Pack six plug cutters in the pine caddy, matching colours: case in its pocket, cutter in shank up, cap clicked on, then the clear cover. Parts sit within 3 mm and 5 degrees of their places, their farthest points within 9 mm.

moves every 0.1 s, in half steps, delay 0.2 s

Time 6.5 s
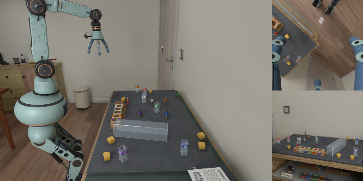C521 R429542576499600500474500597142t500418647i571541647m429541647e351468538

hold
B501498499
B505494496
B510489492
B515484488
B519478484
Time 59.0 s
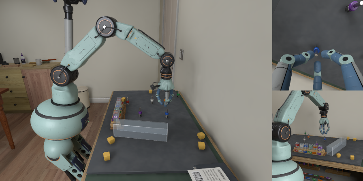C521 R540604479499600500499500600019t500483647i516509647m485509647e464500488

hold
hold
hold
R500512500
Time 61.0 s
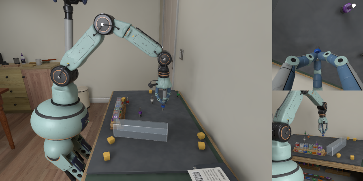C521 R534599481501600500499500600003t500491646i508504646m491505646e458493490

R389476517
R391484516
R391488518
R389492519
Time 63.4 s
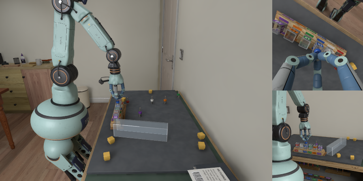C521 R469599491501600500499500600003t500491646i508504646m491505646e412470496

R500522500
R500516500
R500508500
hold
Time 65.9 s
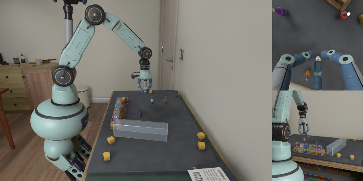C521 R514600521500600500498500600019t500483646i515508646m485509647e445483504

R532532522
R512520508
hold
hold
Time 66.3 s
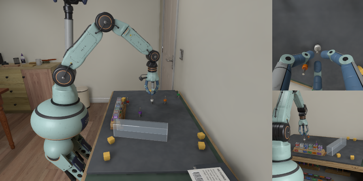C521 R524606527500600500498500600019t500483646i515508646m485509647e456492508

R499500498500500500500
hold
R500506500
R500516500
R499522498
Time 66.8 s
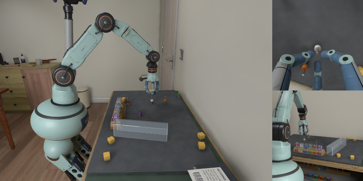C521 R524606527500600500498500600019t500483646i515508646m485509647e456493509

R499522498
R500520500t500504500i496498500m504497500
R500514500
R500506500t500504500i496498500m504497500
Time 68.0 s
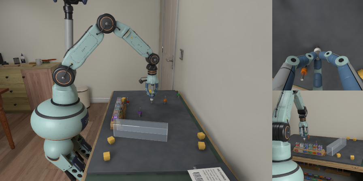C521 R524608527500600500498500600005t500490647i509505647m492505647e457493509

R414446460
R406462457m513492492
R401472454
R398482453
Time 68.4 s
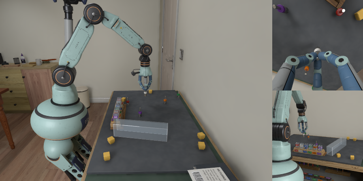C521 R510594521501600500498500600003t500491646i509505646m493504646e441481503

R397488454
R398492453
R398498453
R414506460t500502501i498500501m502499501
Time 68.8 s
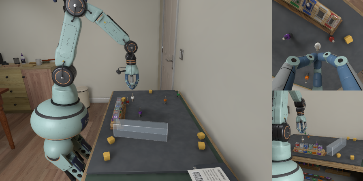C521 R488589511501600500498500600000t500493645i506503645m495503645e421472498

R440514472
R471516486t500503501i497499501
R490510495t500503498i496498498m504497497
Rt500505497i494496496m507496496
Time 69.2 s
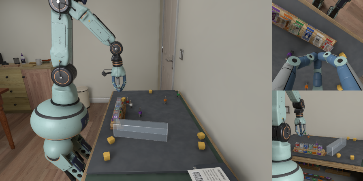C521 R470590503501600501498499600000t500492647i507504647m494504647e406469496

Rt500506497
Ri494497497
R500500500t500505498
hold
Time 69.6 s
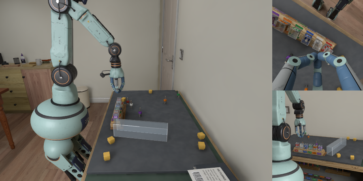C521 R469592502500600500498500600000t500493647i507504647m494504647e406469496

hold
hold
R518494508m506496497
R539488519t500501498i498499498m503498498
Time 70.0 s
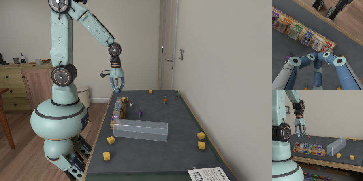C521 R469592502500600500498500600000t500493647i507504647m494504647e406469496

R563500529t500494499i504502499m496502499
R578520534t500490499i508504499m491505499
R571546533t500491500i508504500
R552564525i505503501
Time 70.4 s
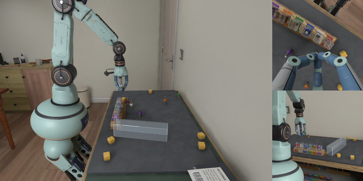C521 R476590506500600500499500600001t500491646i508504646m493504647e412470496

R528564513
R511554506
R501530502
hold
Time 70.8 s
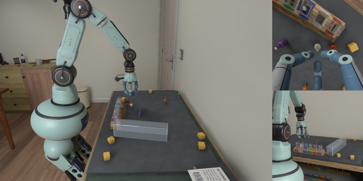C521 R488602511499600500498500600019t500482646i515508647m485509646e431476500

hold
R500500500
R500502500
R500510500
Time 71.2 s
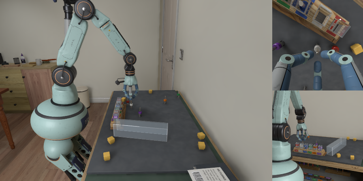C521 R488606511500600500498500600019t500482646i515508647m485509646e433477500

R500520500
R502524499
R502522499t500505500i495497500m504498500
R500514500
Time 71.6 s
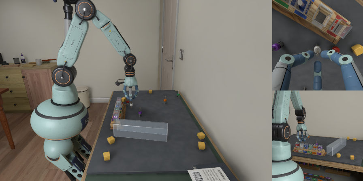C521 R488608511500600500498500600019t500482646i515508647m485509646e435478501

R500508500t500505500i495497500m504498500
R500504500t500505500i495497499m504497500
R500502500t500505500i495497499m504497500
Rt500505500i495497500m504497500
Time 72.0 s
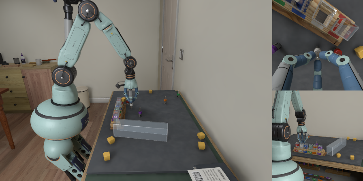C521 R489612511500600500498500600010t500487646i510506647m488507646e438479501

R500496500t500502499i497498498m503498498
R498480501t500506496i492495494m508495494
R497458499t500510494i487493491m513493491
R490434495t500510494i486493491m513493492
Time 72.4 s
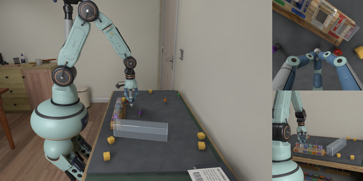C521 R489612511500600500498500600005t500490647i508504648m490506647e438479501

R479418491i487493492
R461420483
R445436474
R432462468
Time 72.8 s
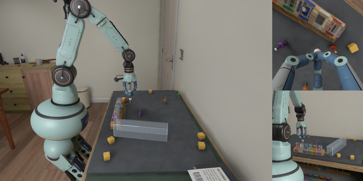C521 R486599510500600500498500600003t500491646i507504646m491505646e426474499

R429486467
R448504475
R469514486
R490512495
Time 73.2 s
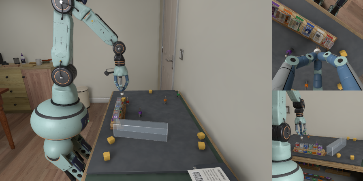C521 R471590503501600500499500600003t500491646i507504646m491506646e406469496

R499504498
hold
hold
R500504500
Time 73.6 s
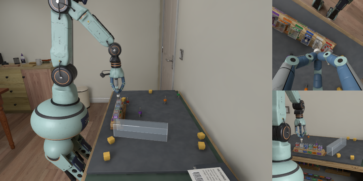C521 R469592502500600500498500600003t500491646i507504646m491506646e406469496

R500508500499500503500
R499510498
R500514500
R498520501
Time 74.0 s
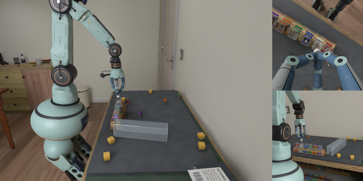C521 R469593502499600500498500600003t500491646i507504646m491506646e407469496

R498524501
R500526500
R500528500
R500528500m512491492
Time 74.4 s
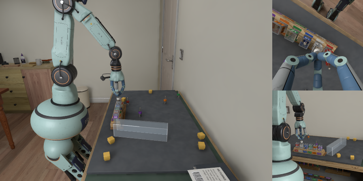C521 R468597502499600500498500600003t500491646i507504646m491506646e410470496

R500526500
R500522500
R500518500
R500510500
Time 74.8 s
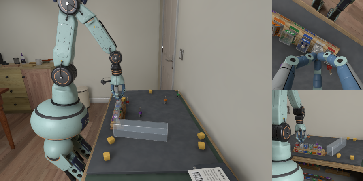C521 R468603502499600500498500600003t500490646i507504646m491505646e416471497

hold
hold
Rt500507496i491495494m509494494
R502498499t500502499i497498498m503498498
Rt500499500i501501500m499501500
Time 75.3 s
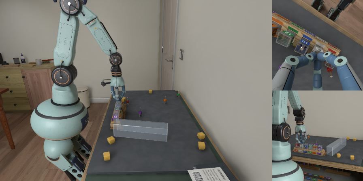C521 R468605502499600500498500600003t500490646i507504646m491505646e419471497

R500496500t500497500i503502500m497501500
R501480504m498501500
R507466512
R521472537t500499500i503502500
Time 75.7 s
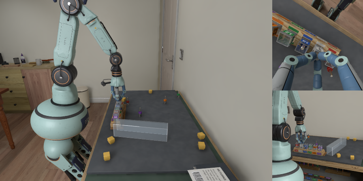C521 R469605502499600500498500600007t500488646i509505646m489506646e418471497

R540486564t500496500i505503500m497502500
R551506581502500499500
R553520582501502497500i503502501
R538532560
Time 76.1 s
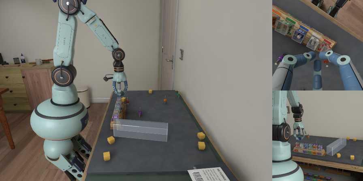C521 R475599512499600499498501600014t500485646i513507646m487507646e421472499

R520538535
R508526514
hold
R500500500
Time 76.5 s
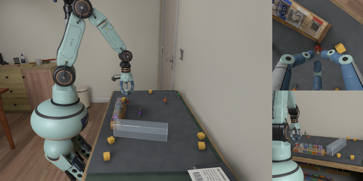C521 R482605523500600499499501600018t500483646i515509647m485508646e430475503

hold
R500502500
R499512498
R499520498
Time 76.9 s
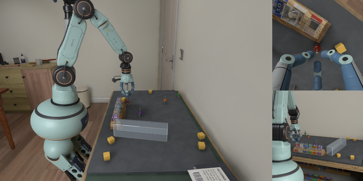C521 R482606523500600500499500600018t500483646i515509647m485508646e431476504

R499522498
R502520499t500504501i495497500m504498501
R500514500
R500508500t500504500i495497500m504498500
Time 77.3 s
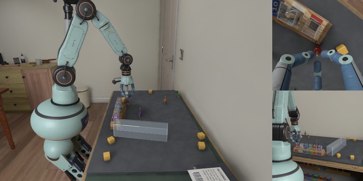C521 R482610523500600500499500600018t500483646i515509647m485508646e433477504

R500504500t500506500i495497500m506497500
Ri495497500
Rt500505500i494497500m505497500
R500498500t500503498i495497497m505497497
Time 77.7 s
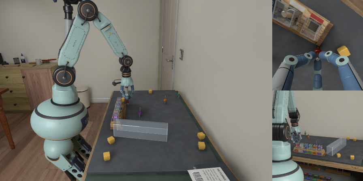C521 R482612523500600500499500600008t500488647i510505647m490506647e435478505

R500482500t500507496i490494493m510494493
R500462500t500511493i485491489m515491489
R497436497i485492490
R489422494
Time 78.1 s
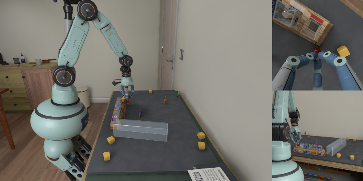C521 R482611523500600500499500600004t500490647i508504648m491505647e434477505

R476422483m513492491
R465432471
R453458460
R449482457
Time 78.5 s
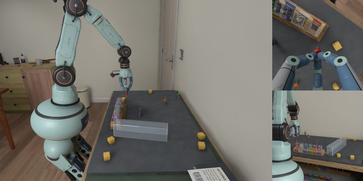C521 R479595521501600500499500600003t500491646i508504647m492505647e420472500

R463502469
R479514484
R492512495
hold
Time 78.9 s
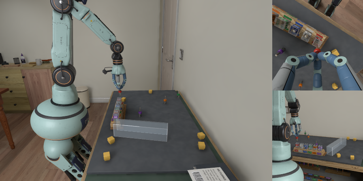C521 R470590513501600500499500600003t500491646i508504647m492505646e407469496

hold
R502504499500500504500
R504510499500500506500
R504514499500500504500
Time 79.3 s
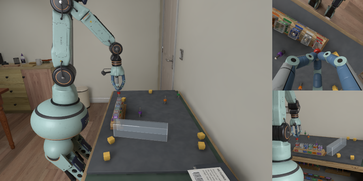C521 R468591512500600500499500600003t500491646i508504647m492505646e407469496

R500518500
R499522503
R500526500
R500526500
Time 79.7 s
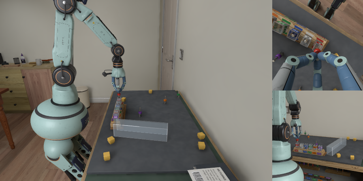C521 R469594512497600500499500600003t500491646i508504647m492505646e411470497

R500526500
R500526500
R500524500
R500520500
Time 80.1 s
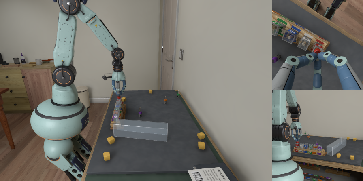C521 R469600512497600500499500600003t500491646i508504647m492505646e416471498

R500516500
R500508500
hold
R500500500
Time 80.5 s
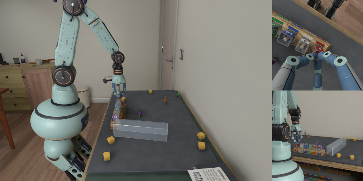C521 R469605512497600500499500600003t500491646i508504647m492505646e421472499

hold
Rt500507496i489494493m510494494
Rt500503499i496498498m503498498
R500498500t500499500i501501500m499501500
Rt500497500i503502500m497502500
R501496502t500496500i503502500m497502500
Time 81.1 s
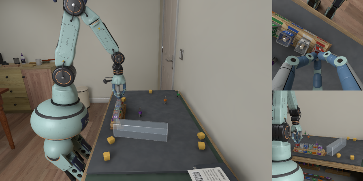C521 R469605512497600500499500600004t500490646i508504647m491505647e421472499

R508486503
R517476506i503502500
R548480518501500497500
R580488529503500497500t500497500i504502500m497502500
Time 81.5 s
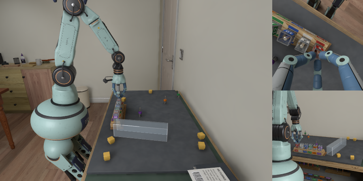C521 R470604513497600500499500600011t500486647i511506647m488507647e420472499

R597496535505500496500
R601500538505500496500m498501500
R601500540504500494500t500499500
R601500540505500492500
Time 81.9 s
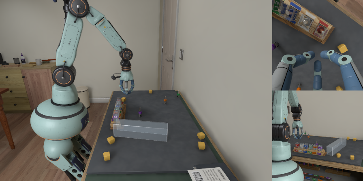C521 R485601518499600502499498600017t500484647i514508647m486508647e428474501

R601500538506500493500
R602500538508500493500
R602502538507500491500
R601502538507500491500
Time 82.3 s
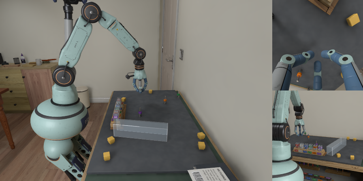C521 R510601528503600506499494600019t500483647i515509647m485509647e445484506

R601502540507500491500
R603504540507500491500
R601504538507500491500
R601504538507500491500
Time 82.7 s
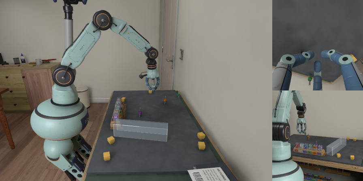C521 R529601535508599510499490600019t500483647i515509647m485509647e454491509

R601506538505500492500
R603508540503500492500
R605510539504500494500
R600514537504500494500
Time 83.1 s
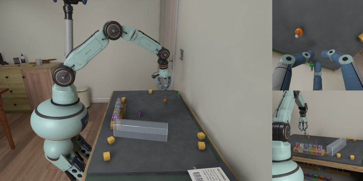C521 R552602544513598514498486599019t500483647i515509647m485509647e467505513

R577520528504500494500
R553522520
R528512511
hold
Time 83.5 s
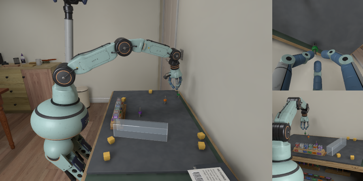C521 R572605552516597516497484599019t500483647i515509647m485509647e480529518

R502500499
hold
R500502500
R500510500502500499500
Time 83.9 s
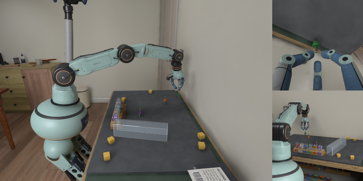C521 R575607553517597517497483599019t500483647i515509647m485509647e482537519

R501520497
R501526497
R502526499t500505500i494497500m505497500
R500518500
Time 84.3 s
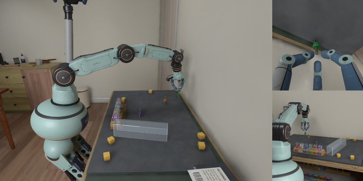C521 R576609553517597518497483598019t500483647i515509647m485509647e482537518

R500510500t500505500m505497500
Rt500505500i494497499m505497500
Rt500505500i494497500m505497500
Rt500501500i498499499m502499499
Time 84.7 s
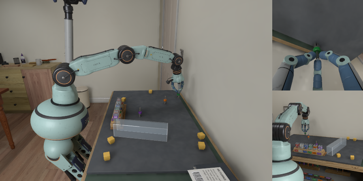C521 R576613553517597518497483598009t500488647i511506647m489506647e482538518

R500498500t500504497i493496495m507496495
R497478497t500508494i488493491m512493491
R488454492t500511493i486492490m514492490
R465438477498500501500m513493492
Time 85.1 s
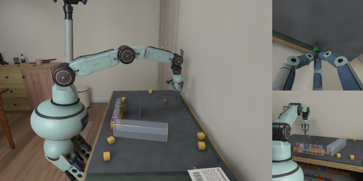C521 R576613553517597518497483598005t500489647i509505647m491505647e482538518

R442434460t500510495i487493492
R425442450498500501500
R419456445497500503500
R416470442
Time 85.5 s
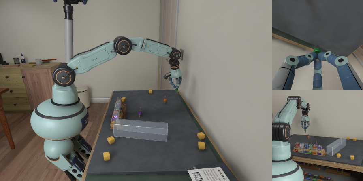C521 R569602548517597517497483599003t500490646i508504646m492504646e476520515

R416476442498500505500
R413480441
R413484441497500503500
R413488441495500504500
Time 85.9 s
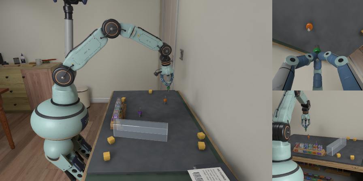C521 R551594536516597516498484599003t500490646i508504646m492504646e462498508

R413488441496500506500
R413490441496500506500
R413492441496500506500
R413494441
